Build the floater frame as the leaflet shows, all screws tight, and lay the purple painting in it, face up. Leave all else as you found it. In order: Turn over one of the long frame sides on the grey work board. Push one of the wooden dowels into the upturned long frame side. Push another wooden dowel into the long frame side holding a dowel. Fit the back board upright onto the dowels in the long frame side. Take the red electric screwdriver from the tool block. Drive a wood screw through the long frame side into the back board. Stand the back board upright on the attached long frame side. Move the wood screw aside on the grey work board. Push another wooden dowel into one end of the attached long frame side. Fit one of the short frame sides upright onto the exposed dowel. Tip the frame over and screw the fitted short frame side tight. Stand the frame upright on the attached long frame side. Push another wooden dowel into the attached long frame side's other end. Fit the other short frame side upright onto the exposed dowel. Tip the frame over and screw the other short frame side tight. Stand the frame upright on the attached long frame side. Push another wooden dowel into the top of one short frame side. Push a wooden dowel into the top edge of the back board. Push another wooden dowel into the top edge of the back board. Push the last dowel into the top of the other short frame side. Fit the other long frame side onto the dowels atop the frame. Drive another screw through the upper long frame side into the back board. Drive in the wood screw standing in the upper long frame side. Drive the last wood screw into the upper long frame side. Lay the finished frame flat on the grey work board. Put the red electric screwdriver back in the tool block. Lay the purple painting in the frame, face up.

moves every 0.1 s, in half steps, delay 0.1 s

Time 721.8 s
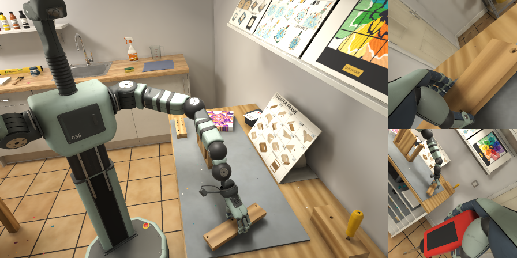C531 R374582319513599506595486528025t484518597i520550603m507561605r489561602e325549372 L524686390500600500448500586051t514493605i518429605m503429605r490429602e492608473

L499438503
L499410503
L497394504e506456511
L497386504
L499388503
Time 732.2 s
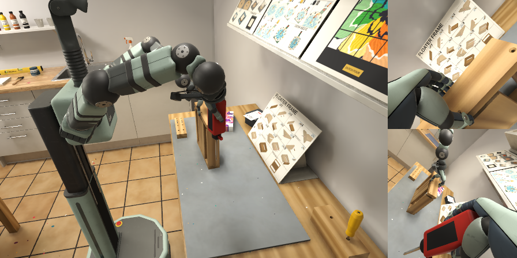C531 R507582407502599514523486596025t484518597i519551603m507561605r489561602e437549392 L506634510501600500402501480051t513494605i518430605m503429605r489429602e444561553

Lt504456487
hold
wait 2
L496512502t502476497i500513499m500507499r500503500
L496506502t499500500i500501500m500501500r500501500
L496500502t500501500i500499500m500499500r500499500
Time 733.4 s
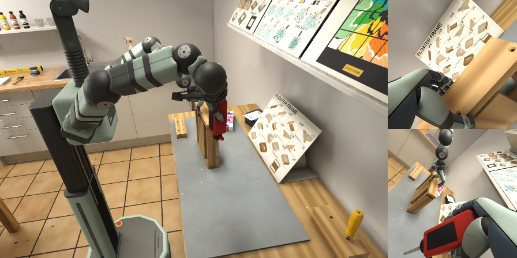C531 R507582407502599514523486596025t484518597i519551603m507561605r489561602e437549392 L507634510500600500402500480057t512497604i518428605m503428605r489428602e444561553

Lt501508500i500489500m500490501r500490500
Lt501508500i500490499m500489500r500489500
Lt500505500i500493499m500491500r500491500
Lt500502500i500497500m500496500r500496500
L495494503i500500501
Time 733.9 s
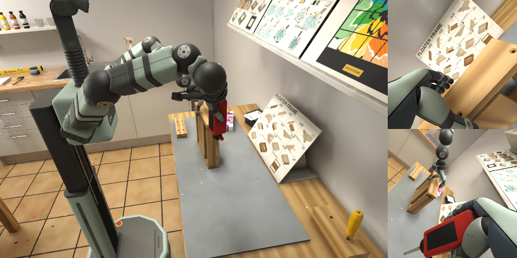C531 R507582407502599514523486596025t484518597i519551603m507561605r489561602e437549392 L507633510500600500402500480080t513507604i518414605m503414605r489414603e444561553

L495472503m500502500r500502500
L496448502
L496436502
L496438502e481466490
L496460502e485476490
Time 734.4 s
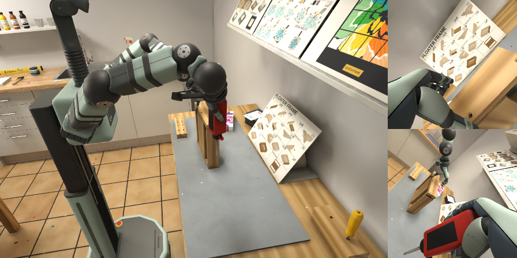C531 R507582408502599514523486596025t484518597i519551603m507561605r489561602e437549392 L506625510500600500402500480080t513507604i518414605m503414605r489414603e441556553

hold
hold
hold
hold
L496498502
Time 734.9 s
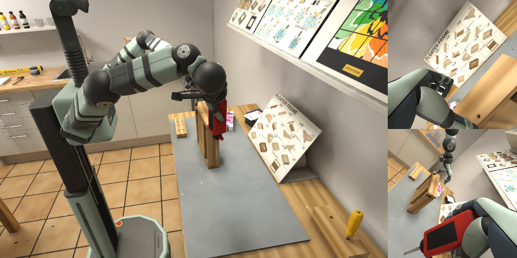C531 R507582407502599514523486596025t484518597i519551603m507561605r489561602e437549392 L507620510500600500402500480080t513507604i518414605m503414605r489414603e439553552

Lt504497501i500498499m500499500
Lt526482501i501491496m500493499r500497499
Lt546457491i503477488m500480496r499487496
Lt545436474i504472482m500467488r498477490
Lt518427461i503476481m500469486r497471484
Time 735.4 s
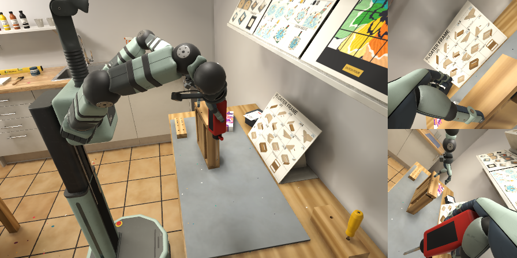C531 R507582407502599514523486596025t484518597i519551603m507561605r489561602e437549392 L506620510500600500402500480074t537492605i519405602m503407604r489410602e439553552

Lt491442465m500480488r497477484
Li501493493m500490492
Lt489488493i501496496m500494494r499494494
Lt493495498
L497502511498504496500t496498500
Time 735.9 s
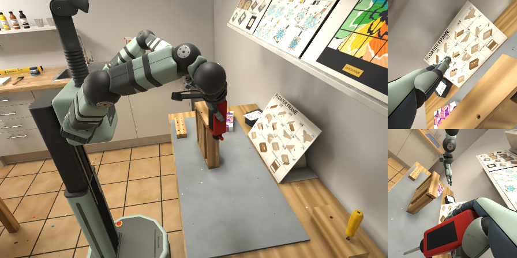C531 R507582407502599514523486596025t484518597i519551603m507561605r489561602e437549392 L507620510500600500402500480026t551415564i522380582m503373588r485379583e439553552

L497508524498510492500r500500499
L497516540499516485500t498499499r500499498
L497520549498522480500r500500499
L497524554498526479500r500500501
L499524553496526480500r500501501
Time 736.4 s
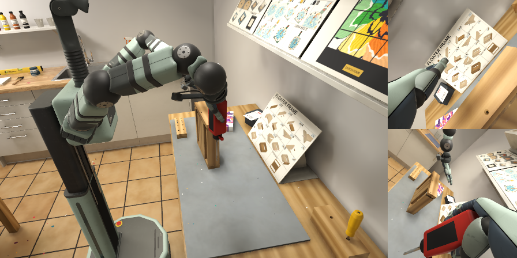C531 R507582407502599514523486596025t484518597i519551603m507561605r489561602e437549392 L507623516510600499401509491025t546413563i523379581m503371586r485378581e436555563

L499524553496526480500
L499524553497526477500
L498524551497526477500
L498526551498526479500
L498532542498526479500
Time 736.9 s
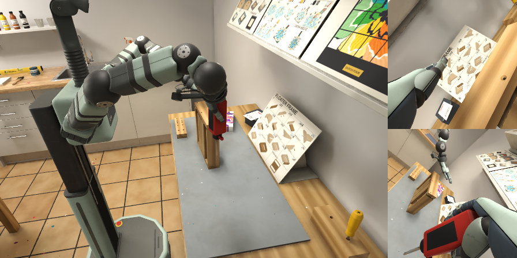C531 R507582407502599514523486596025t484518597i519551603m507561605r489561602e437550392 L509629530528596492405529514025t546413562i523379581m503371586r485379582e426567586

L497540529497526477500
L497542515498524479500
L497538506498520483500
L496524502498514488500
L496510500
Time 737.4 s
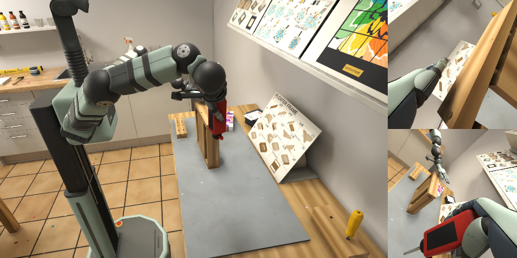C531 R507582408502599514523486596025t484518597i519551603m507561605r489561602e437550392 L509639536541589483417545532025t546413562i523379581m503371586r485379582e419581598

L497500499
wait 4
L497500499
hold
hold
hold
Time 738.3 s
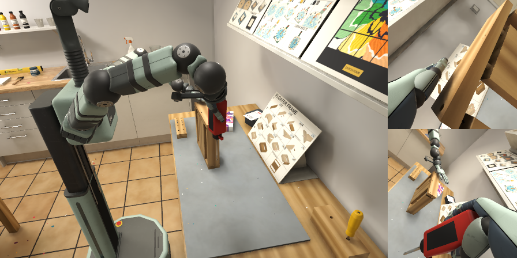C531 R507582408502599514523486596025t484518597i519551603m507561605r489561602e437550392 L509641536543588481419547534025t546413562i523379581m503371586r485379582e418583598

L498504501
L498512501
L497516499
L497516499
L498514501
L496514502
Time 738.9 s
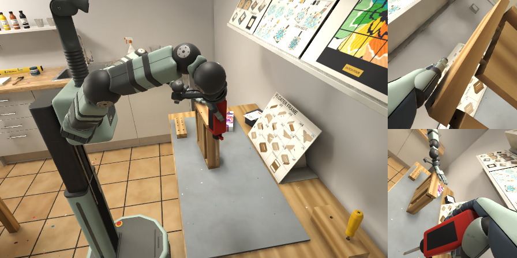C531 R507582408502599514523486596025t484518597i519551603m507561605r489561602e437549392 L509644536543588481419547534025t546413562i523379581m503371586r485379582e419585598

L496516502
L496516500t499500500
L496522500
L496528502
L496534502t501500501e510522497
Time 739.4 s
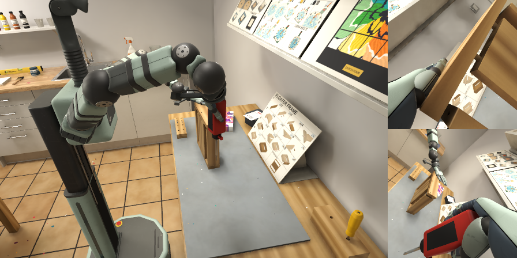C531 R507582408502599514523486596025t484518597i519551603m507561605r489561602e437549392 L509646536544588481419548533024t545412562i523379581m503371586r485379582e420586598

L495538503t502501501
L495538503
Lt501501501
Lt501501502
Rt524546481r502491498
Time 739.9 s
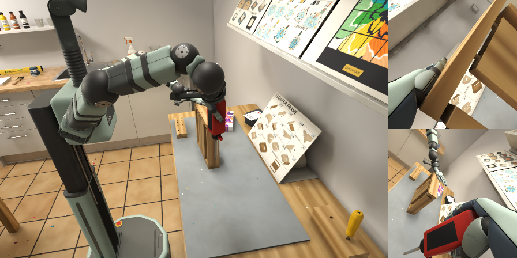C531 R506582407502599514523486596025t484518597i519551603m507561605r489561602e437550392 L509647536543588479419548533024t546412562i523379581m503371586r485379582e420587598

Lt501501502
hold
Lt501501502
L497540504t499501502
L497544504t501502502
L497548504
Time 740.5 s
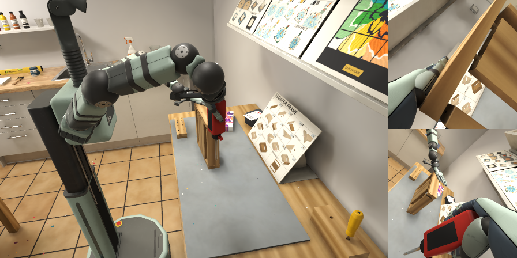C531 R506582408502599514523486596025t484518597i519550603m507561605r489561602e437550392 L509647536543588479419548533025t549413562i523379581m503371586r485379582e420587598

L496550502t499501502
Lt497500502
L495548503
hold
Lt500501502
Lt502502502
Lt501502502
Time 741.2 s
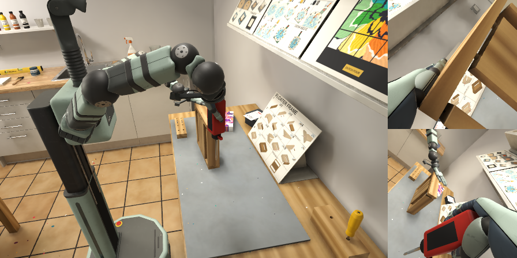C531 R506582408502599514523486596025t484518597i519550603m507561605r489561602e438550392 L509647536543588479419548533024t545412562i523379581m503371586r485379582e421588597

Lt502502502
hold
L495544503t502502502
L495522503t503502503
L495498498
L501480481t503503502
L507470458t503502502
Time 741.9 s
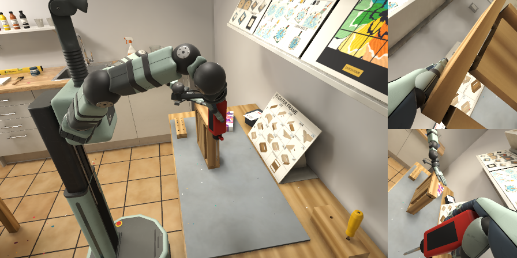C531 R507583408502599514523486596025t484518597i519550603m507561605r489561602e438550392 L509646535542589481418546534025t546413564i523379581m503371586r485379582e420586597

L511472428t501500500
L514486408t500499498e564492450
L517496397t498498498
L520500398
L522500402t499499499
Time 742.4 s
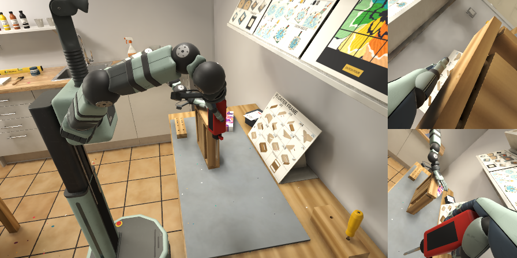C531 R507582407502599514523486596025t484518597i519550603m507561605r489561602e437549392 L514642514543588481419547534025t547413563i523379581m503371586r485379582e432583587

L521500400
L519500401e556506418
L516502407e548512420
L509510441e531516444
L503518476e518518470
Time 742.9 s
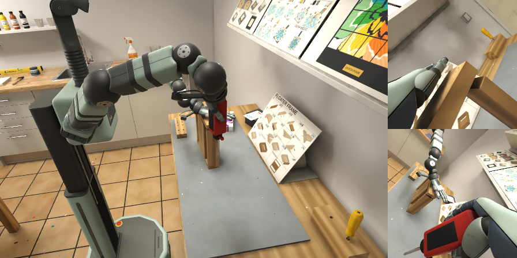C531 R507582407502599514523486596025t484518597i519550603m507561605r489561602e437549392 L519643488543588481419547534025t547413562i523379581m503371586r485379582e447582567

L499522498e509518488
L496522505500500500500e506518494
Rt526546481 L496522505
L496528505t499500500
L496534505
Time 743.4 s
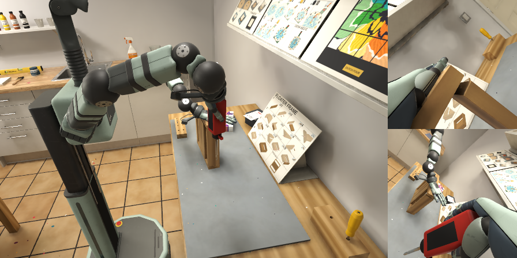C531 R507582408502599514523486596025t484518597i519551603m507561605r489561602e437549392 L520646486543588481419547533025t547413562i523379581m503371586r485379582e449585563

L497538506t500500501
L497538506t500500501
hold
Lt501501501
Lt501501501
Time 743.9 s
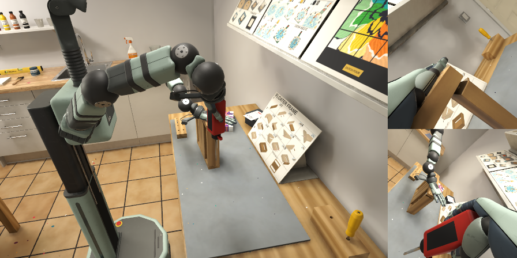C531 R506582407502599514523486596025t484518597i519551603m507561605r489561602e437549392 L520647486542588480418547534025t547413562i523379581m503371586r485379582e449586563

hold
Lt500500501
hold
L497538506
L498542508t499500501
L498546508t498500500
L497550506
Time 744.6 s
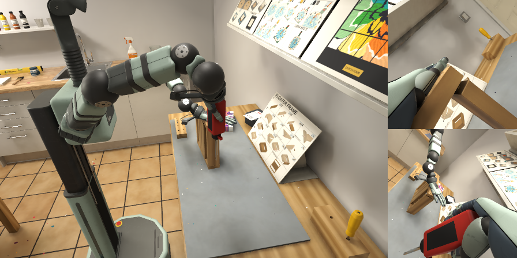C531 R506582407502599514523486596025t484518597i519551603m507561605r489561602e437549392 L520647486542588480418547533025t548413563i523379581m503371586r485379582e449586563

hold
L497550506t499500500
hold
Lt501500501
Lt502501501
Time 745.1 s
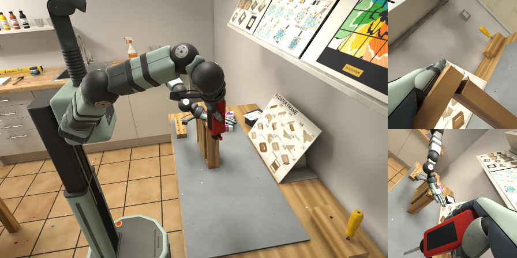C531 R506582407502599514523486596025t484518597i519551603m507561605r489561602e438550392 L520647486542589481417546532024t542411562i523379581m503371586r485379582e450586562

hold
Lt502501501
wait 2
Lt501501501
L499552507t501501501
L499554507t500501501
L498556508
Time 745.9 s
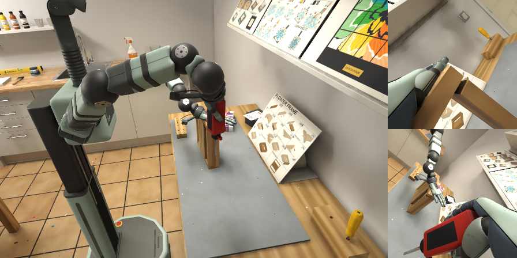C531 R506582407502599514523486596025t484518597i519551603m507561605r489561602e438550392 L520647486541589480418546533025t548413562i523379581m503371586r485379582e450586562

Lt499500501
L498556505
hold
hold
hold
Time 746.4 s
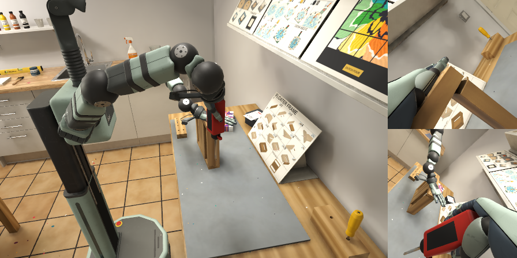C531 R506582408502599514523486596025t484518597i519551603m507561605r489561602e438550392 L519647486541589480417546533025t548413562i523379581m503371586r485379582e450586562

L499556507
L499558507
hold
hold
L499560507
hold
Lt498500501
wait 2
L499532507t499500500
L497506511
L494486526
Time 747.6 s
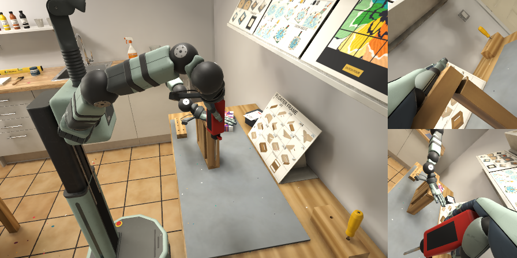C531 R506582407502599514523485596025t484518597i519551603m507561605r489561602e437550392 L519647486541589481417545533024t545412563i523379581m503371586r485379582e450585562

L486474551t501500500e476488547
L476474579e464492567
L469484598e453496578
L468496608e445502580
L472500608e441508575
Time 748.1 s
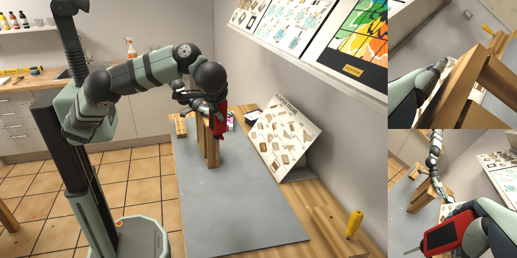C531 R507582408502599514523486596025t484518597i519551603m507561605r489561602e437549392 L517643501543588482418547534025t547413562i523379581m503371586r485379582e442582576

L476502606
L476502604
L476502599
L475506588
L483514557
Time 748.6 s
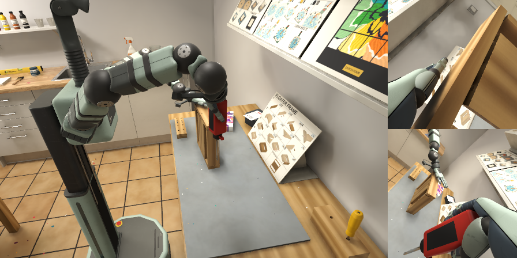C531 R507582408502599514523486596025t484518597i519551603m507561605r489561602e437549392 L511644528543588482419547534025t546412562i523379581m503371586r485379582e425583594

L493522520
L499526503
Rt524546481 L499522498
L497528499t501500500
L498536501
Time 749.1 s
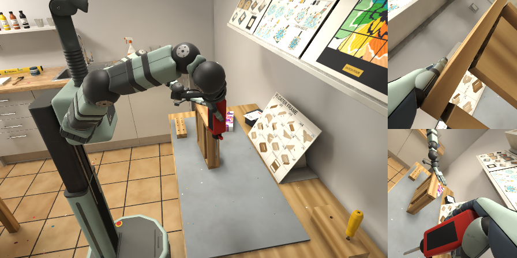C531 R507582408502599514523486596025t484518597i519551603m507561605r489561602e437549392 L509647536544588481419548534024t546412562i523379581m503371586r485379582e420586598

L498542501t501501501
L498548501t498500501
hold
L496546502t501501501
hold
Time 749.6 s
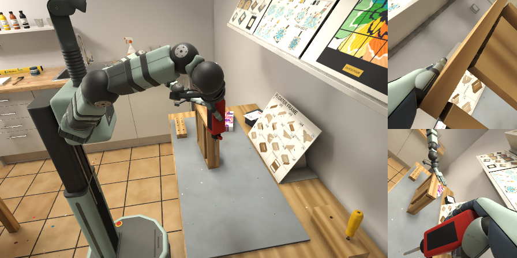C531 R506582408502599514523486596025t484518597i519550603m507561605r489561602e438550392 L509647536543588480419548533024t545411562i523379581m503371586r485379582e421586597

Lt503502502
hold
Lt502502502
Lt503502502
L496548502
L496552502
L496556502t503503502
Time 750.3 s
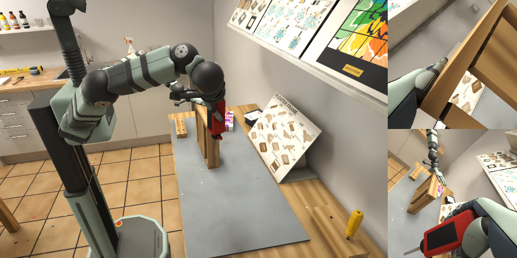C531 R506582408502599514523486596025t484518597i519550603m507561605r489561602e438550392 L509647536544588479419548533025t547413562i523379581m503371586r485379582e421587597

L496558502t502503502
hold
L495560498t502502502
Lt503502501
L492558498t502502501
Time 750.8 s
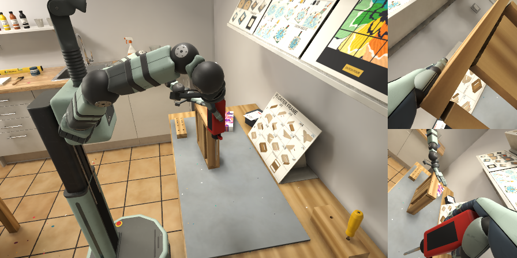C531 R506582408502599514523486596025t484518597i519550603m507561605r489561602e438550392 L510647536543588478418548532025t546413562i523379581m503371586r485379582e421587597

hold
Lt502502502
Lt504502502
Lt503502502
hold
Lt502502502
L493558499t501501502
L493560499
Lt502502503
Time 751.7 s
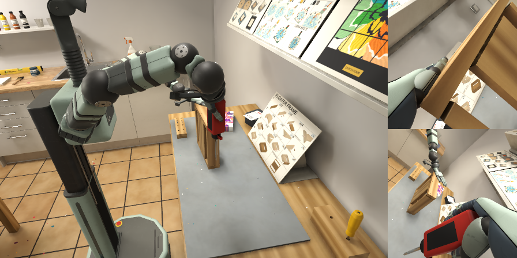C531 R506582408502599514523486596025t484518597i519550603m507561605r489561602e438550392 L510648536542588478418548533025t548413562i523379581m503371586r485379582e421587597

Lt500502503
hold
Lt499501503
hold
Lt498500502
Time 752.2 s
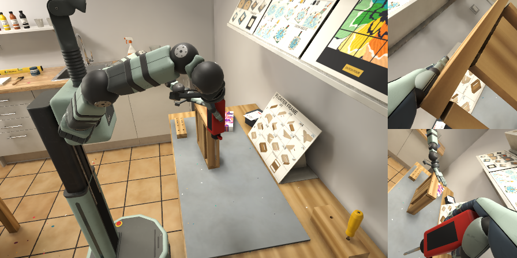C531 R506582408502599514523486596025t484518597i519550603m507561605r489561602e438550392 L509648536543588478419548533026t550414562i523379581m503371586r485379582e421587597

Lt499501503
Rt526546481
L496548500t498501502e508526498
L494528501t500501502
L496500500t500501502
L496468500
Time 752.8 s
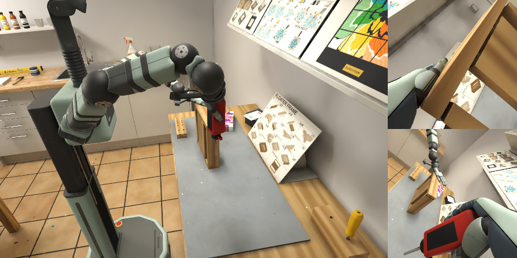C531 R507582408502599514523486596025t484518597i519551603m507561605r489561602e438550393 L509647536542588479418547533025t546412562i523379581m503371586r485379582e421587597

L496442500
L495424498504500500500t500500499
L495434498506500511500t500499498
L499452498510500522500
L504468498514500531500
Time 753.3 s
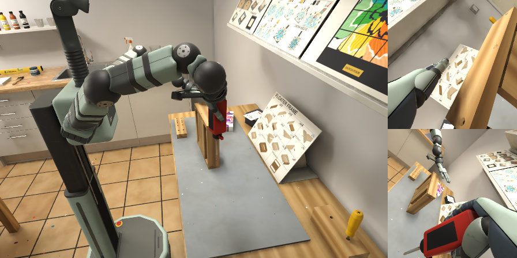C531 R507582408502599514523486596025t484518597i519551603m507561605r489561602e437549392 L509635536539590483417543535025t547413563i523379581m503371586r485379582e418579597

L504472500516500534500
L504470500514498534500
L502468499514498534500
L497470499512500530500
L497476499510500522500e528476460
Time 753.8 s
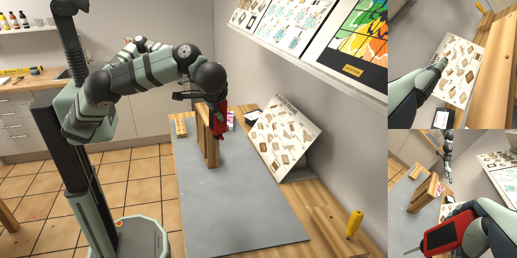C531 R507582408502599514523486596025t484518597i519551603m507561605r489561602e437550392 L510627536511599495408512538025t547413562i523379581m503371586r485379582e425564586

L498486501508500514500
hold
hold
hold
hold
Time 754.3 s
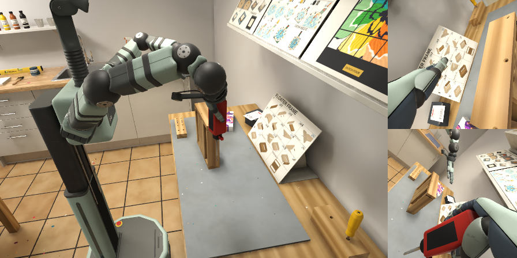C531 R507582407502599514523486596025t484518597i519551603m507561605r489561602e437549392 L510624536500600500408500539025t547413562i523379581m503371586r485379582e428560580

hold
hold
L495500503
hold
hold
hold
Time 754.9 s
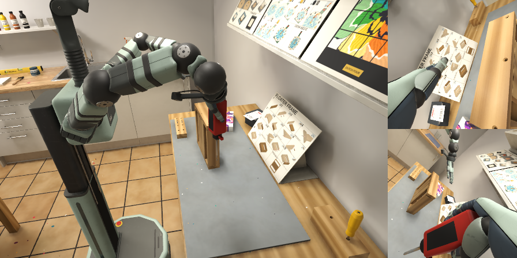C531 R507582408502599514523486596025t484518597i519551603m507561605r489561602e437549392 L509624536500600500408500539025t547413562i523379581m503371586r485379582e428560580

Li500501501
Lt510508505i498505506m500508507r500502502
Lt519530519i494515514m500540520r501522516
Lt510555534i492525519m500578506r503565514
Lt480574538i492526517m502580473r506583483
Lt454572525m503552458r505563459
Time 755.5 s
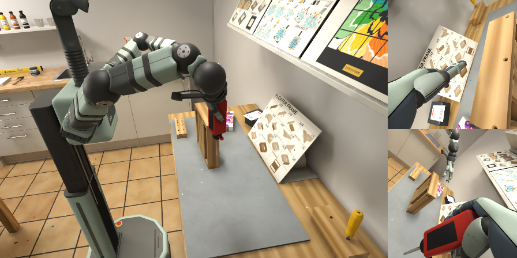C531 R507582408502599514523486596025t484518597i519551603m507561605r489561602e437549392 L509624536500600500408500539022t564448586i516397597m502430603r487421601e428560581

Lt457549510i498509504r503526460
Lt473527499
Lm500501496r500500494
L496496505500498500500t493498500i500503501
L492482518500496500500t496492500i500506502
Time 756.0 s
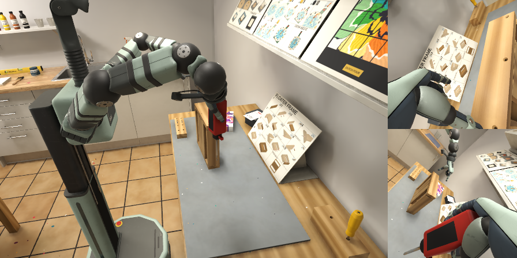C531 R507582408502599514523486596025t484518597i519551603m507561605r489561602e437549392 L509624536500600500408500539061t517510604i513411604m506463563r491466556e428560581

L484470538502492499500t497489496i500509501
L472476570504488500500t499489491i500510496
L462496593506486499500t499490488i500510491
L461526596506484499500t500490490i500509487
L468556583506482499500t500490494i500509490
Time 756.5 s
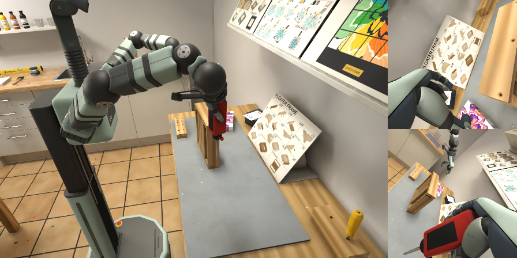C531 R507582407502599514523486596025t484518597i519551603m507561605r489561602e437549392 L504621551500600503405500530036t513493595i513426599m505464562r491466556e420559586

L480584552506482499500t501489497i501510494e498542526
L491602521506484499500i501510498
L497610504506486499500t501492500i501510500
L497612499506486499500t501492500i501508501
L495610498506486499500t500498499i501504498m500500499r500500499
